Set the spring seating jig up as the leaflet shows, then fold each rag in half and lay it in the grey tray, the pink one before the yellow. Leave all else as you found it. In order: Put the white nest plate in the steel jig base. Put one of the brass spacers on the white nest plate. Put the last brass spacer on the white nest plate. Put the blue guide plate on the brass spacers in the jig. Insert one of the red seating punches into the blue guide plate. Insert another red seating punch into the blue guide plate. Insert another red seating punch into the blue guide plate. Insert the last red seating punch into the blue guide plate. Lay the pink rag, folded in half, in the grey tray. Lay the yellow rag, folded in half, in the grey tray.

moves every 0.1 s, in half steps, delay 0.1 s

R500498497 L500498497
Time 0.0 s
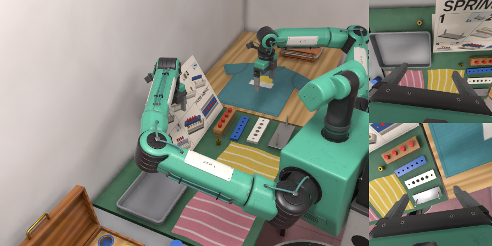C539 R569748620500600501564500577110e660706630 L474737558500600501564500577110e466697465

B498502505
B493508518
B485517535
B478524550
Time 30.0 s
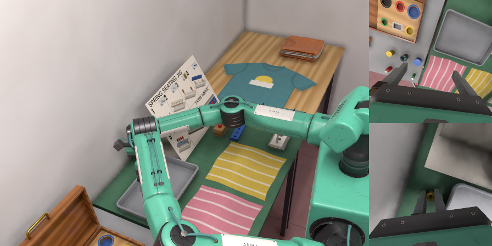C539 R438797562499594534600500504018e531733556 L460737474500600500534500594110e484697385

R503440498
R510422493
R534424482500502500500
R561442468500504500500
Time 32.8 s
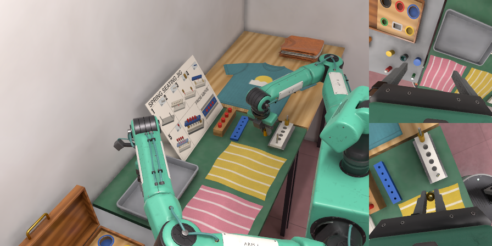C539 R571775575522594525573501432018e638727609 L460737475500600500534500594110e484697385

R569498526499516498500
R545498515501510497500
R521498505502504499500
hold
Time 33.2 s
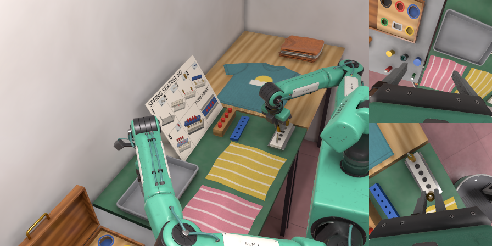C539 R581776580525594523567500426018e652731605 L460737475500600500534500594110e484697385

hold
hold
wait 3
R499496498
hold
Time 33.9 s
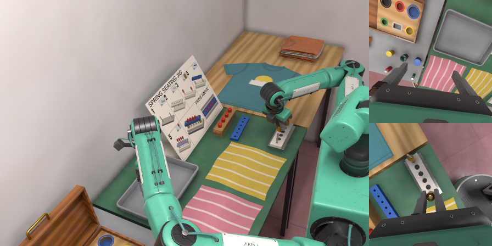C539 R581775580525594523567500426018e652731605 L460737475500600500534500594110e484697385

R501498497
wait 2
R495502493
R492508488
R493510490
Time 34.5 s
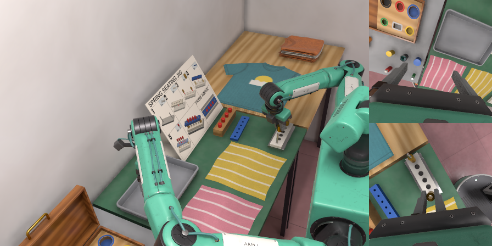C539 R580776579525594523567500426018e650731606 L460737475500600500534500594110e484697385

R498510494
R501508497
R501508497
R501510497
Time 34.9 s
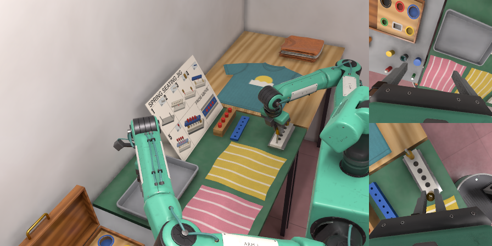C539 R579779578525594523567500426018e649731606 L460737475500600500534500594110e484697385

R501516497
R502526499
R502536499
R502540499
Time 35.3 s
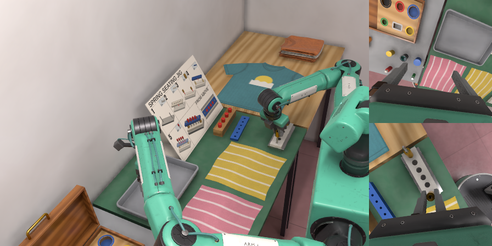C539 R579784578525594523567500426018e649731606 L460737475500600500534500594110e484697385

R501538497
R501526497
R502516499
hold
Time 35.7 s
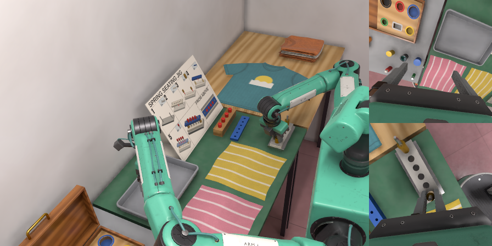C539 R579791578525594523568500426018e649732606 L460737475500600500534500594110e484697385

hold
hold
R502500499500500500520
hold
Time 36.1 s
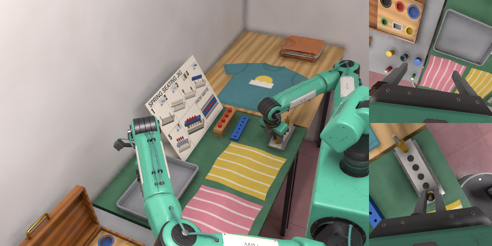C539 R579791578525594523568500426026e649732606 L460737475500600500534500594110e484697385

hold
R501498497
R501494497
R501482497
R501462497
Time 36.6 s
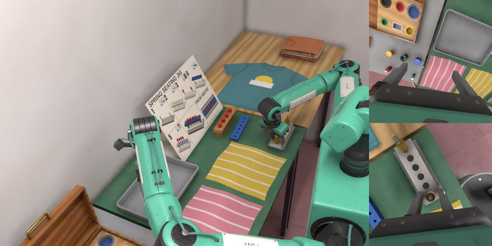C539 R579791578525594523568500426038e649732606 L460737475500600500534500594110e484697385

R501432497
R501414497500500500514
R501436497
R500468500
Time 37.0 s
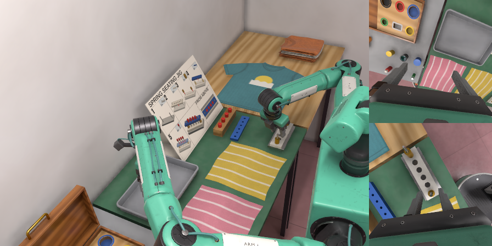C539 R579779578525594523567500426049e649731606 L460737475500600500534500594110e484697385

R498486501500498500500
R498488501
R498486501
R497486502
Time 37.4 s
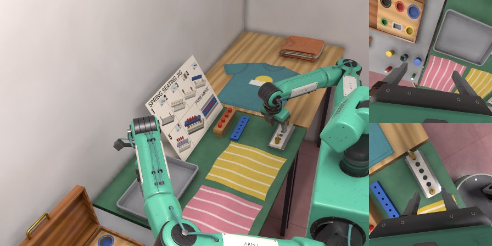C539 R579774579524594523568500427052e649730606 L460737475500600500534500594110e484697385

R497488502
R498488501498498501500
R497488499
R497488499
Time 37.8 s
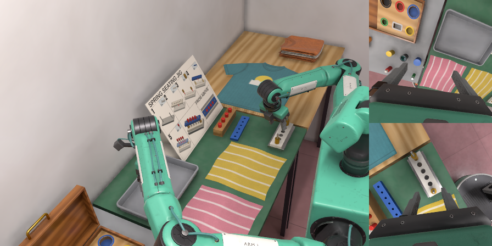C539 R578772580524595522569500427052e649730606 L460737475500600500534500594110e484697385

R497488499
R498486501
R498488501499498503500
R497488499
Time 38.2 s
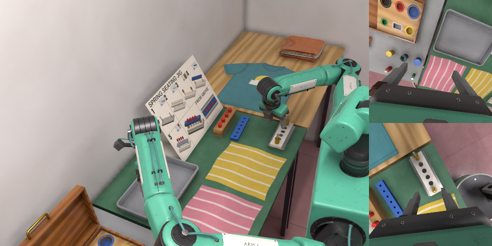C539 R577770580523595522569500428052e648730606 L460737475500600500534500594110e484697385

R497488499
R496486501500498500500e489496502
R495488503e493496500
R474508523493492505500e498500501
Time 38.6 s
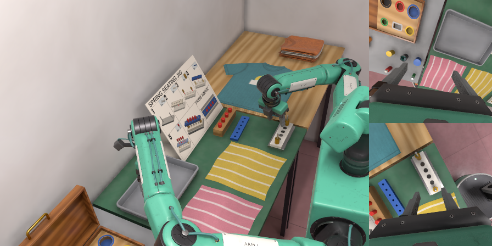C539 R576768581522595522570500429052e648729607 L460737475500600500534500594110e484697385

R448534548488482511500e499504498
R432552566486478515500e494502502
R428558569486476515500e487500502
R427558567485476513500e477496506
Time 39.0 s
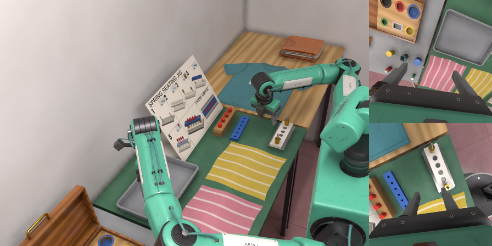C539 R565775591513598516578500438052e647730607 L460737475500600500534500594110e484697385

R429558566485476513500e471480508 Le501500504
R431554562485476513500
R426556568483474514500
R441546560488480511500
